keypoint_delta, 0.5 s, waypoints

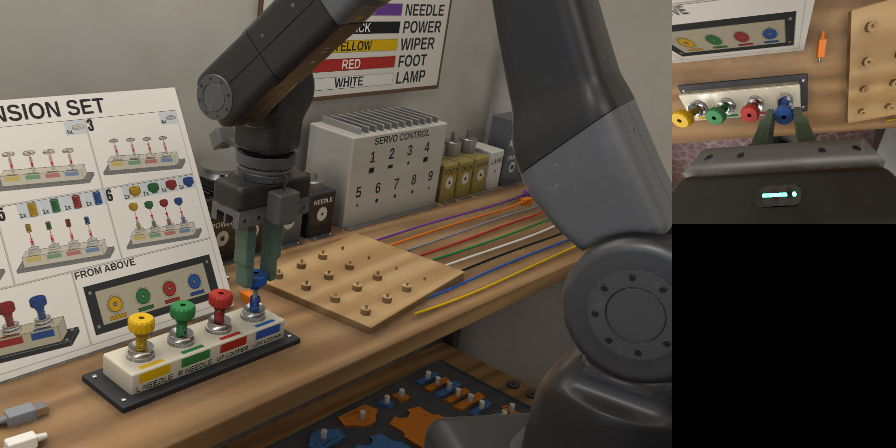R -50 398 888, 0 100 0, 68 0 73, 27. Base. Camera 492, 4 34 94, 99 -11 0

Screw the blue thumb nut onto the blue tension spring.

R501500501510500511490500491 B500500500
